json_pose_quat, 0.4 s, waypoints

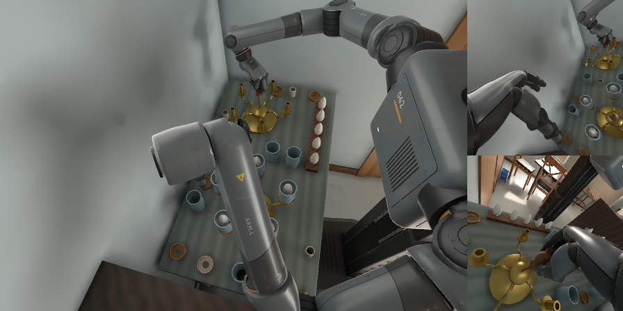R 427 -487 219, 0 -1 -100, -73 68 -1, 22, tips 17 27 123, 25 67 125, 6 64 124, -14 43 57. L 559 48 524, 0 -1 -100, -62 78 -1, 96, tips 17 13 122, 29 -106 123, 6 -107 125, -13 -40 67. Base. Camera 394 319 1018, 12 -51 -86, -99 -9 -8
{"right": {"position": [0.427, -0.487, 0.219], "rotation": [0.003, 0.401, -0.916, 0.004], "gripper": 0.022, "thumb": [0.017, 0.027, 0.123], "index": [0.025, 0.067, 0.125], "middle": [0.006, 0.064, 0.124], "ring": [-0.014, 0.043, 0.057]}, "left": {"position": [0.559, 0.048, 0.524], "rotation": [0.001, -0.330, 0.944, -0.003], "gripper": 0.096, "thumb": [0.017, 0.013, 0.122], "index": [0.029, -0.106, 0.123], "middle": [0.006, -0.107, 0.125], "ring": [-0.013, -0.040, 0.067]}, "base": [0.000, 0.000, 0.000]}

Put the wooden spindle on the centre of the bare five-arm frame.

{"right": {"position": [0.427, -0.486, 0.209], "rotation": [0.000, 0.401, -0.916, 0.001], "gripper": 0.007, "thumb": [0.018, 0.039, 0.120], "index": [0.024, 0.058, 0.123], "middle": [0.006, 0.060, 0.122]}, "left": {"rotation": [0.003, -0.326, 0.945, -0.004]}}
